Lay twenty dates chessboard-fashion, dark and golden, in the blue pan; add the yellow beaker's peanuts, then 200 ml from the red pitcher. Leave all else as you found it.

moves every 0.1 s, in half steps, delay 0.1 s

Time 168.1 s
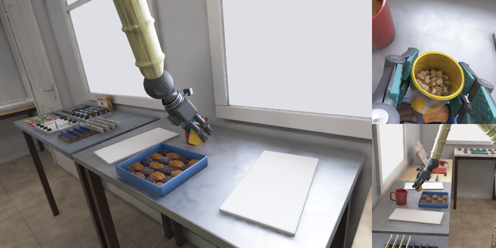C518 R501573436544584532559500419053e454412377

R419506433480500527500e423472524
R427504437480500527500
R437504445480500527500
R448506456484500522500
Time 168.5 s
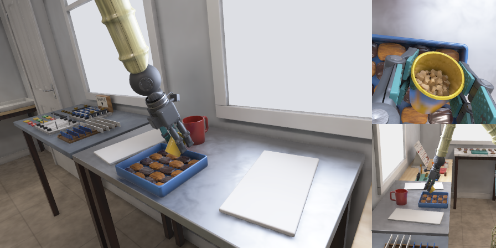C518 R484574422526594520559501419053e440406381

R462508468487500517500
R480506483492500509500
R492502493
R499500498498500501500
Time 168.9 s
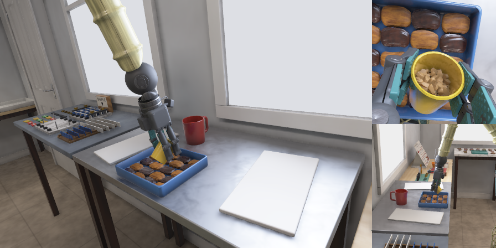C518 R475575415515598511559500419053e430405386

hold
hold
hold
hold
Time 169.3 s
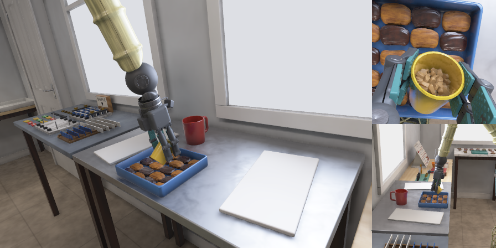C518 R475575415514598510559500419053e430406387

hold
R500500500
hold
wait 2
R498502501491500512500
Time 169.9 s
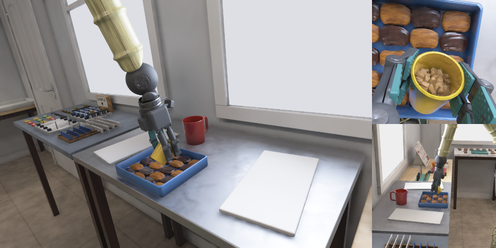C518 R475575415514598510559500419053e430406387

R498506501484500522500e462530553
R498508504479500528500e481536549
R501508502478500531500e499540543
R506508498476500532500e509546543
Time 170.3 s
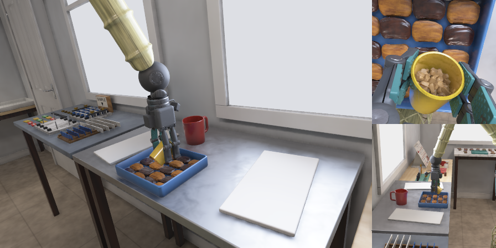C518 R475577415498600498559500419053e425411395

R504510499476500532500e520550540
R502510503477500529500e526552535
R502508503477498529500
R504502502478500531500
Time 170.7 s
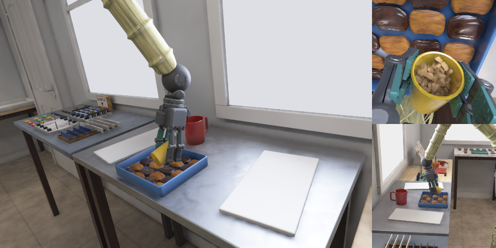C518 R476579415474595481559500419053e429421403

R505498504478500531500
R504496502478500531500
R501496502480500530500
R499496498480500527500
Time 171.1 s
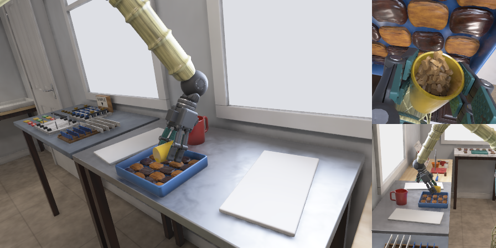C518 R477579416453582466559500419053e437432408

R496496495481500524500
R494496495484500522500
R492496493487500519500e531530502
R490496490489500518500e527524500
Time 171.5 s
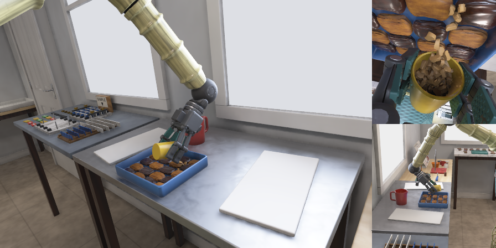C518 R476578415440567456559500419053e444441411

R485498483487500517500e521524502
R483498483487500517500
R480496483487500517500
R481496481486500518500
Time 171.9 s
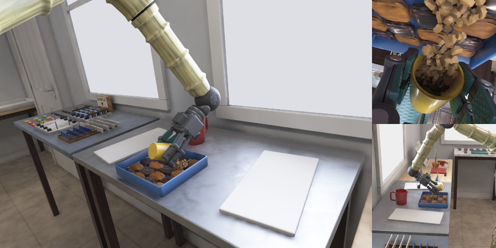C518 R473578412432555451559500419053e449446411

R483496480486500518500
R482490479487500519500
R481482481487500519500
R486480488487500517500
